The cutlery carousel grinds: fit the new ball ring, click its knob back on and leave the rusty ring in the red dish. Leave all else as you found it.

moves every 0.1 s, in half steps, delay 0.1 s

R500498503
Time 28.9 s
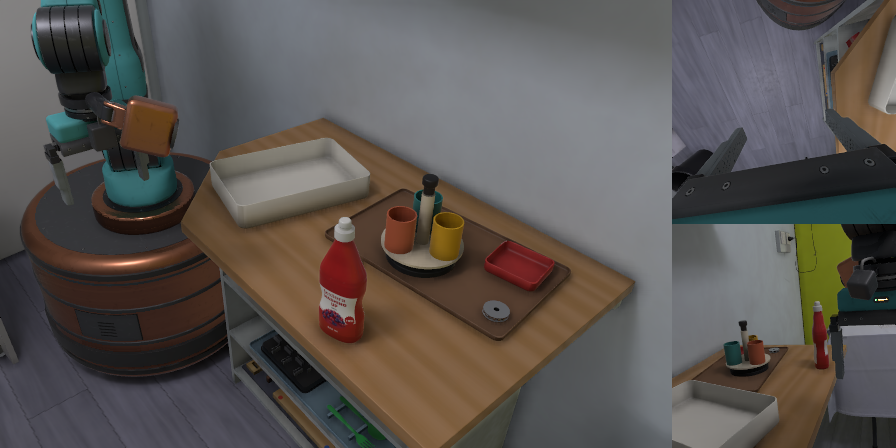C535 R414620443500600500577500564110

R512496502500498500500
R530494502500496500494
R560488503500492500500
R587484503500490500496
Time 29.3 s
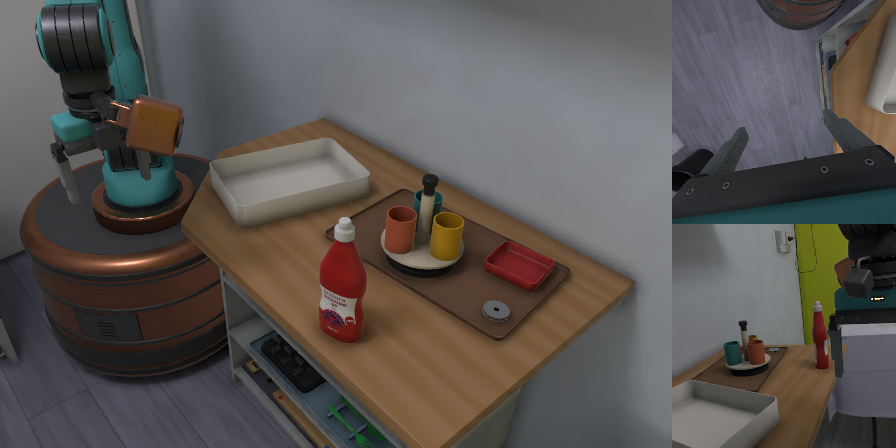C535 R417620443500600500576500565104

R612480504500486500500
R626478505500484500495
R636476505499482499500
R640476506499482499495
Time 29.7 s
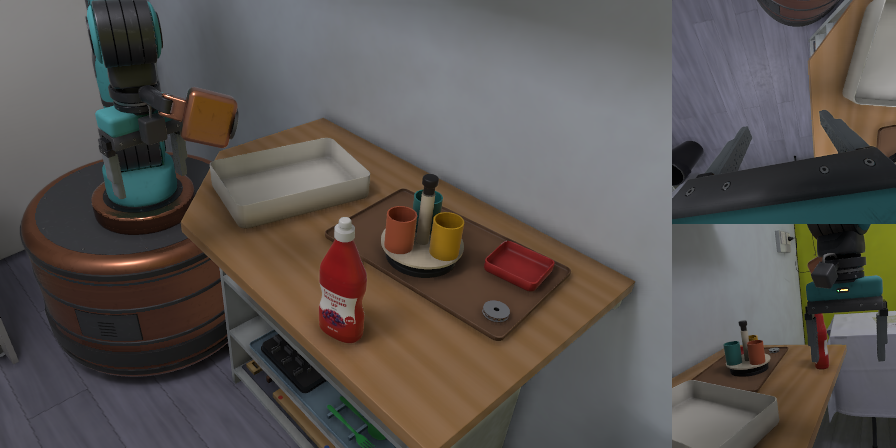C535 R434617444499600500570500571095

R641476506500482497500
R641476505501482499496
R641476503502482499500
R640474505500482500495
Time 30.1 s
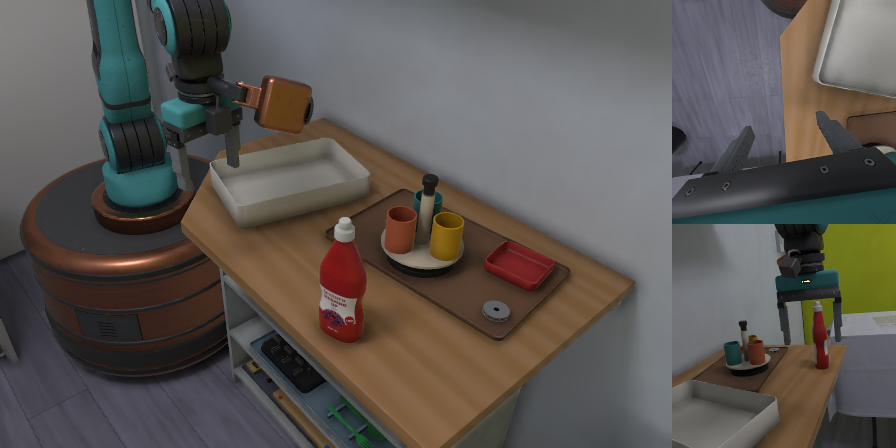C535 R457613444499600500563500578086

R640476505499482498500
R640476505499482498495
R640476505500482497500
R640476504501482497496
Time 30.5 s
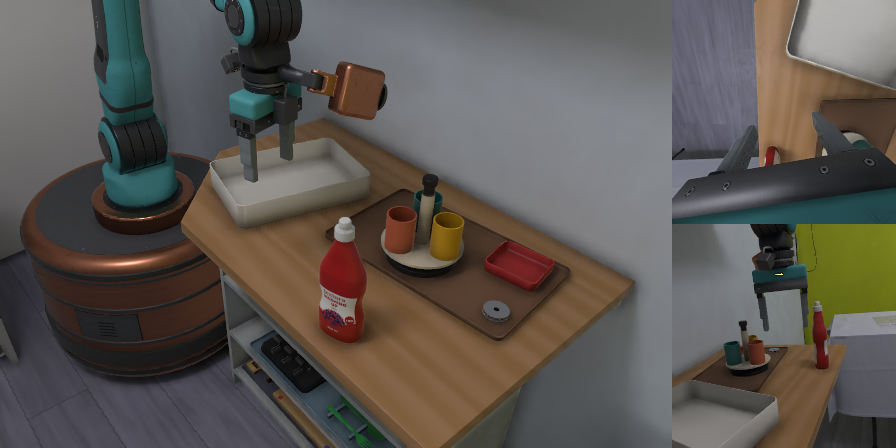C535 R481610445499600500554501584076

R638476504502482499500
R638476504500482500495
R638476504500482500500
R639476504499482498495
